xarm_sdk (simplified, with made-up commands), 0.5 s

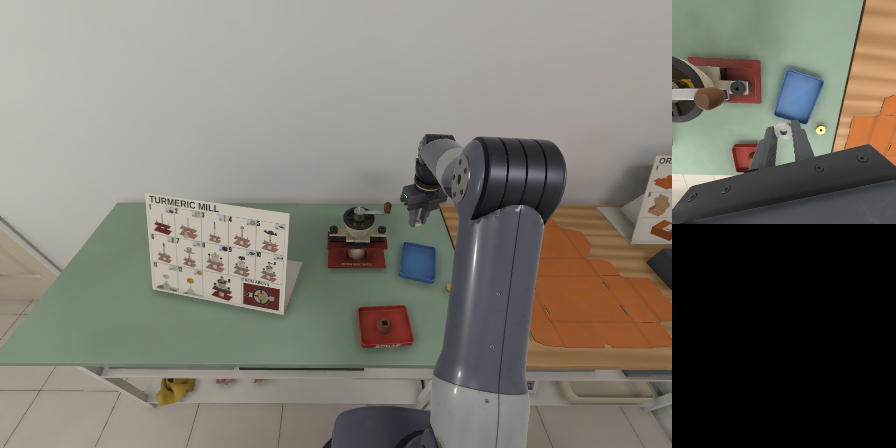R 618 -4 208, 1 -1 -100, 42 -91 1, 23. Base. Camera 22 162 781, 70 7 -71, 11 -99 0
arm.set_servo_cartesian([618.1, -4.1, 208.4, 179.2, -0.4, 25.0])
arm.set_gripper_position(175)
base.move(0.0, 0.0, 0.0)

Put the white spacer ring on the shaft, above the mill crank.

arm.set_servo_cartesian([637.0, 117.1, 270.5, 179.4, -0.2, 78.7])
arm.set_gripper_position(69)
base.move(0.0, 0.1, 0.0)
